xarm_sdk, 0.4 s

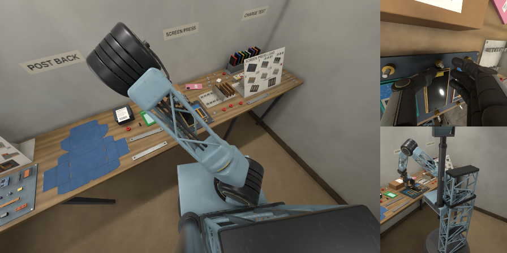R 658 159 48, 15 -40 -91, 32 -85 42, 31, tips 0 -28 175, 30 27 178, 0 26 178, -30 26 178. Base. Camera 8 194 806, 52 -7 -85, -14 -99 0
arm.set_servo_cartesian([658.3, 159.3, 48.4, 154.9, -0.1, 20.8])
arm.set_gripper_position(172)
arm.move_thumb(0.0, -28.2, 175.5)
arm.move_index(30.3, 26.7, 178.1)
arm.move_middle(0.0, 26.0, 177.6)
arm.move_ring(-30.3, 25.8, 177.6)
base.move(0.0, 0.0, 0.0)

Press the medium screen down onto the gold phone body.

arm.set_servo_cartesian([655.2, 157.9, 48.1, 154.9, -0.1, 20.8])
arm.set_gripper_position(177)
arm.move_thumb(0.0, -28.8, 175.7)
arm.move_index(30.3, 26.4, 178.0)
arm.move_middle(0.0, 26.1, 177.6)
arm.move_ring(-30.3, 26.0, 177.5)
base.move(0.1, 0.0, 0.0)
